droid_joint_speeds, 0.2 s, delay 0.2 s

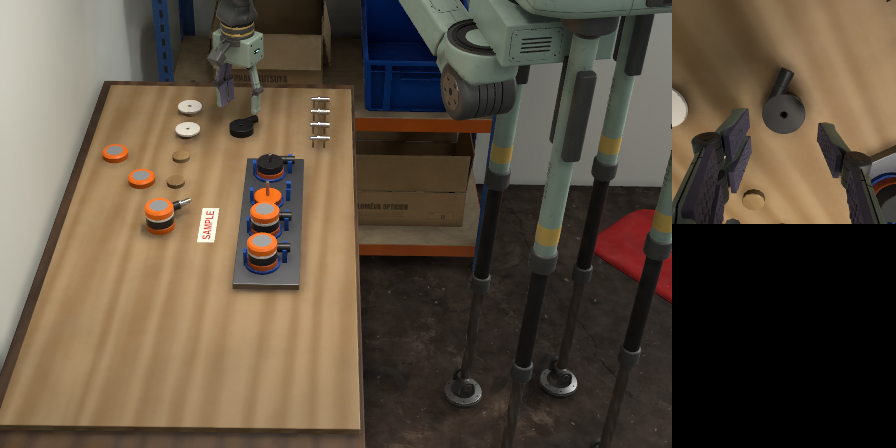R joints 83 110 -84 107 -69 90 -23, 643 -202 886, 0 1 -100, -75 66 0, 59. Torso joints 575. Base. Camera 808 1553 1932, -16 -78 -61, -98 19 2

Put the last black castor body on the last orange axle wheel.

[0.00, -0.08, -0.10, 0.06, -0.10, -0.09, 0.03, 0.51, 0.000, 0.000, 0.000, 0.00]
